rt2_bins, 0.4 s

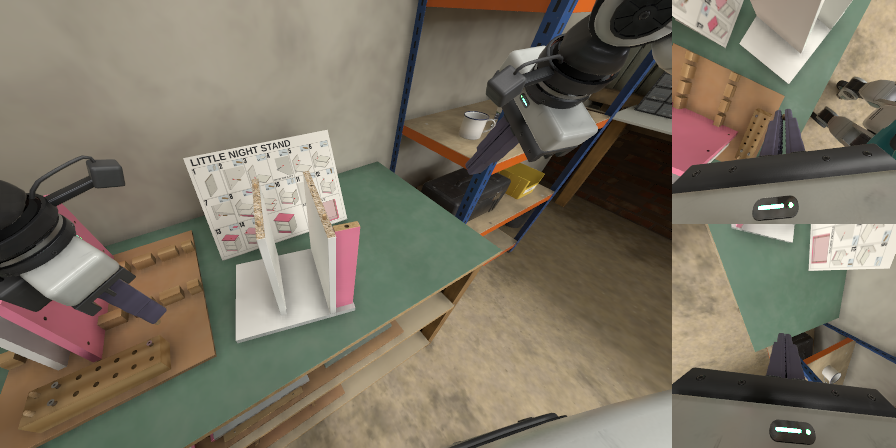R 460 -361 362, 46 -14 -87, 88 -3 47, 0. L 386 196 249, 11 -8 -99, -67 -74 -2, 6. Base. Head -15 43. Camera 150 -21 585, 70 -19 -69, -26 -97 0

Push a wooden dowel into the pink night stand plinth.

0 128 128 128 128 128 128 245 134 57 159 127 129 77 255 128 128 128 128 128
